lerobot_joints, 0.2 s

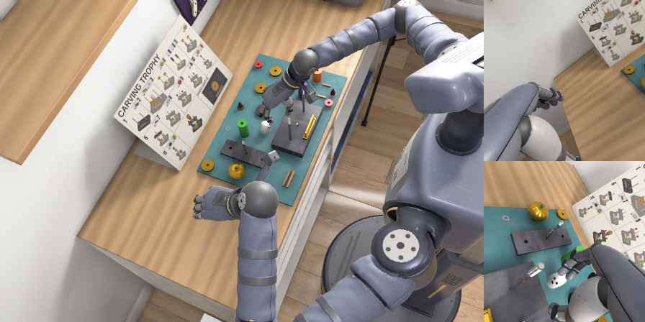R joints 48 53 -65 108 58 -55 13, 512 -182 911, -3 -3 -100, 77 63 -4, 42, tips 15 19 125, 23 75 126, 6 76 126, -10 41 66, -21 39 59. L joints 73 63 -49 133 68 -98 60, 447 240 1162, 0 0 -100, -100 0 0, 96, tips 15 12 123, 21 -106 124, 4 -106 125, -13 -107 122, -28 -104 102. Torso joints 762. Base. Camera 151 502 2114, 30 -36 -88, -90 -41 -13
{"right_j1.pos": 48.4, "right_j2.pos": 53.4, "right_j3.pos": -64.6, "right_j4.pos": 108.3, "right_j5.pos": 57.6, "right_j6.pos": -54.5, "right_j7.pos": 12.7, "right_grip.pos": 43, "right_thumb_x.pos": 14.9, "right_thumb_y.pos": 18.7, "right_thumb_z.pos": 124.7, "right_index_x.pos": 23.4, "right_index_y.pos": 75.0, "right_index_z.pos": 125.6, "right_middle_x.pos": 6.0, "right_middle_y.pos": 75.8, "right_middle_z.pos": 126.0, "right_ring_x.pos": -9.8, "right_ring_y.pos": 40.6, "right_ring_z.pos": 65.6, "right_little_x.pos": -21.1, "right_little_y.pos": 39.5, "right_little_z.pos": 59.3, "left_j1.pos": 72.8, "left_j2.pos": 63.1, "left_j3.pos": -48.5, "left_j4.pos": 133.5, "left_j5.pos": 67.9, "left_j6.pos": -98.1, "left_j7.pos": 60.2, "left_grip.pos": 100, "left_thumb_x.pos": 15.1, "left_thumb_y.pos": 12.0, "left_thumb_z.pos": 123.1, "left_index_x.pos": 21.1, "left_index_y.pos": -105.7, "left_index_z.pos": 124.2, "left_middle_x.pos": 4.0, "left_middle_y.pos": -106.2, "left_middle_z.pos": 125.3, "left_ring_x.pos": -12.5, "left_ring_y.pos": -106.9, "left_ring_z.pos": 121.6, "left_little_x.pos": -28.1, "left_little_y.pos": -104.4, "left_little_z.pos": 102.2, "t1.pos": 761.7, "forward.pos": 0.0, "left.pos": 0.0, "turn_left.pos": 0.0}

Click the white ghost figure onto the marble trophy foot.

{"right_j1.pos": 54.1, "right_j2.pos": 46.6, "right_j3.pos": -66.8, "right_j4.pos": 94.2, "right_j5.pos": 73.8, "right_j6.pos": -55.4, "right_j7.pos": -14.5, "right_grip.pos": 43, "right_thumb_x.pos": 15.0, "right_thumb_y.pos": 18.7, "right_thumb_z.pos": 124.7, "right_index_x.pos": 23.4, "right_index_y.pos": 75.1, "right_index_z.pos": 125.6, "right_middle_x.pos": 6.0, "right_middle_y.pos": 75.9, "right_middle_z.pos": 125.9, "right_ring_x.pos": -9.9, "right_ring_y.pos": 40.2, "right_ring_z.pos": 66.0, "right_little_x.pos": -20.7, "right_little_y.pos": 39.5, "right_little_z.pos": 59.4, "left_j1.pos": 72.8, "left_j2.pos": 63.2, "left_j3.pos": -48.5, "left_j4.pos": 133.4, "left_j5.pos": 67.9, "left_j6.pos": -98.0, "left_j7.pos": 60.2, "left_grip.pos": 100, "left_thumb_x.pos": 15.1, "left_thumb_y.pos": 12.0, "left_thumb_z.pos": 123.1, "left_index_x.pos": 21.1, "left_index_y.pos": -105.7, "left_index_z.pos": 124.2, "left_middle_x.pos": 4.0, "left_middle_y.pos": -106.2, "left_middle_z.pos": 125.3, "left_ring_x.pos": -12.5, "left_ring_y.pos": -106.9, "left_ring_z.pos": 121.6, "left_little_x.pos": -28.1, "left_little_y.pos": -104.4, "left_little_z.pos": 102.2, "t1.pos": 761.7, "forward.pos": 0.0, "left.pos": 0.0, "turn_left.pos": 0.0}
